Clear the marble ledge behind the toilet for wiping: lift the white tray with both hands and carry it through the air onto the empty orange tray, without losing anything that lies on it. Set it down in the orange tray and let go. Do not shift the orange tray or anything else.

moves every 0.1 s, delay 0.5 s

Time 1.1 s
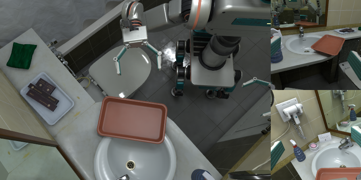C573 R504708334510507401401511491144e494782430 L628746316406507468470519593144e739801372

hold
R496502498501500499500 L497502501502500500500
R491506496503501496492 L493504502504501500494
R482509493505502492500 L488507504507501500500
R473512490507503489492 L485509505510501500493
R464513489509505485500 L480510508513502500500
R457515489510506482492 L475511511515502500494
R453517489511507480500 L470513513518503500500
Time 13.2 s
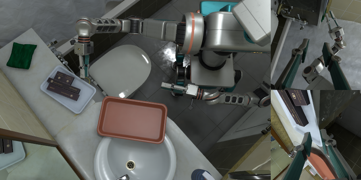C573 R429801369493562422537575555022e500804448 L542809353404510527489401500034e686824340

R490504499
R488511496
R490517493499500501500
R491520489
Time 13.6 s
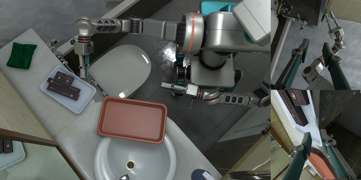C573 R429801369493562422537575555022e500804448 L542809353404510527489401500034e686824340

R491520487
R491516487
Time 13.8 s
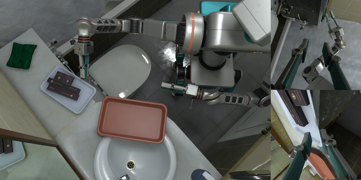C573 R428801369493562422537575555022e499804448 L542809353404510527489401500034e686824340

R493512490
R495507494
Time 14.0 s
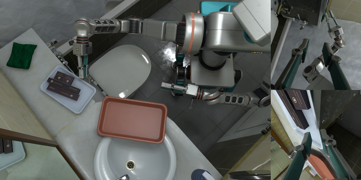C573 R426803368493562421537575555022e499804447 L542809353404510527489401500034e686824340

hold
R499501499
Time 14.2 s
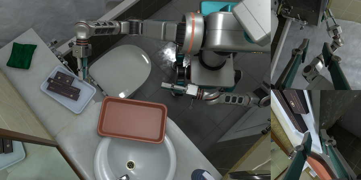C573 R424807366493561421536575555022e499805446 L542809353404510527489401500034e686824340

R500500500500500500478
hold
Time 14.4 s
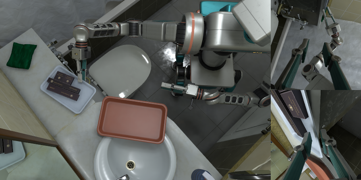C573 R423809364493561421536575555022e498806444 L542809353404510527489401500034e686824340

hold
hold
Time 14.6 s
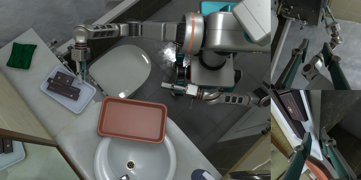C573 R423810364492561421536575555022e498806444 L542809353404510527489401500034e686824340

hold
hold
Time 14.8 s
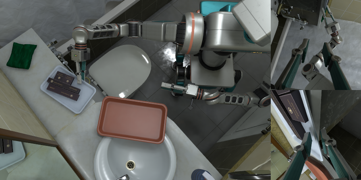C573 R422810363492561421536575555022e498806444 L542809353404510527489401500034e686824340

Le501495494
Le504486483
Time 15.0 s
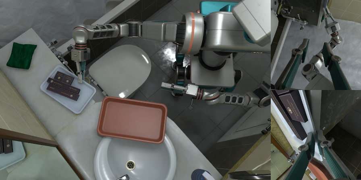C573 R422810363493561421536575555006e498806444 L542809353404510527489401500034e686824340

L500500500e505477473
Le506471468
Le505467467
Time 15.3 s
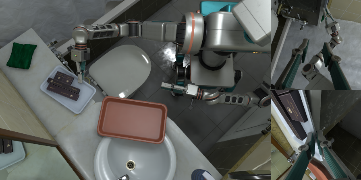C573 R422810363493561421536575555006e498806444 L542809353404510527489401500034e686824340

Le503466468
Le502465471
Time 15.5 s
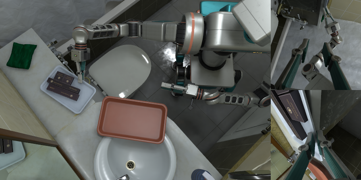C573 R422810363493561421536575555006e498806444 L542809353404510527489401499034e686823339

R500499501 L499500501e499469476
R501499506500498500500 L497500501
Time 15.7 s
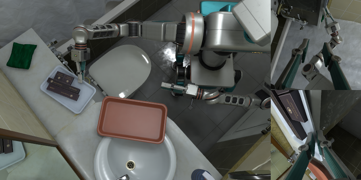C573 R422810363493561421536575555006e498806444 L542809353404510527489401500034e687819334

R502499512500494500500 L493501503
R504500521500490500500 L487501505
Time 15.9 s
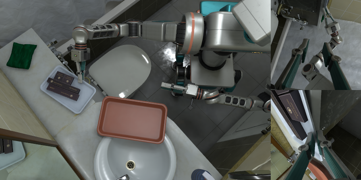C573 R422810363493561421536575555006e498806444 L542809353404510527489401500034e688814329

R506500529500486500500 L482501506
R510499535500482499500e493473517 L479501507
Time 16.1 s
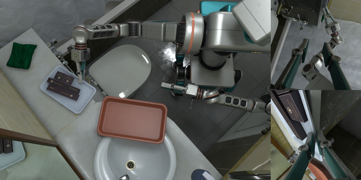C573 R423810363493561421536575555006e498806444 L542809353404510527489401499034e688809325

R514498538500479499500e490468517 L479502507
R520498537500477499500e492468517 L479502507
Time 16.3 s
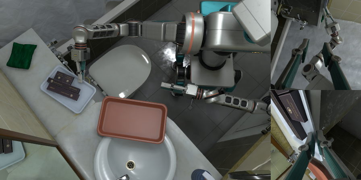C573 R423810365494561421535575556006e498805445 L541809353404510527489401499034e687806323

R525498533501477499500 L480502507e480495505
R532498527501477499500 L481502506500500501500e481493504
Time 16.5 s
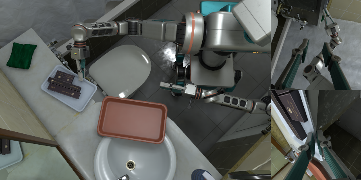C573 R424810369500561421531575558006e497802447 L538809354404510527489401499034e684806324

R538498521501478499500 L483501505e483492504
R544499513500481499500 L485502505e485493503
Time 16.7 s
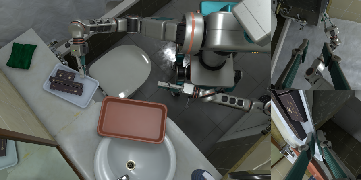C573 R425810375509561421525575561006e496797450 L535809355404510527489401499034e681806325

R548499507500483499500 L486501504e486493502
R551499502500486499500 L488501504
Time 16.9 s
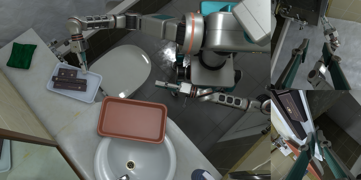C573 R429810380519561423518575564006e495792452 L532810357404510527489401499034e678806326

R551499500500489499500 L489501504
R548500498500492500500 L491501502
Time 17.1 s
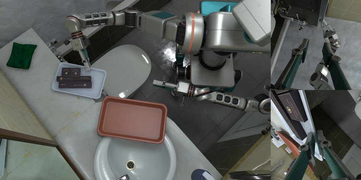C573 R434810384528562427510574566006e495788455 L529810358404510527490401500034e675804326

R543500498499494500500 L493500502
R533500498 L494501502
